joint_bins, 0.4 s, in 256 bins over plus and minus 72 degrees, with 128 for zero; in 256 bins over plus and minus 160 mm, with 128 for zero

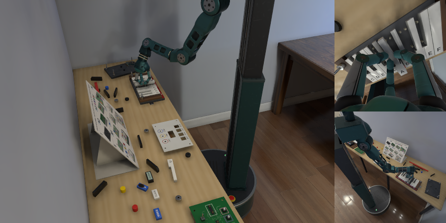R joints 33 22 76 38 -91 97, 486 -191 58, 2 -6 -100, -62 -79 3, 13, tips 0 -14 150, 16 9 152, -11 6 150. Torso joints 756. Base. Camera 185 1385 954, 8 -81 -58, -100 -8 -3

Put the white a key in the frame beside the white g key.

127 128 127 127 129 128 0 128 128 128 128 128 128 128 128 128 128 128 128 128
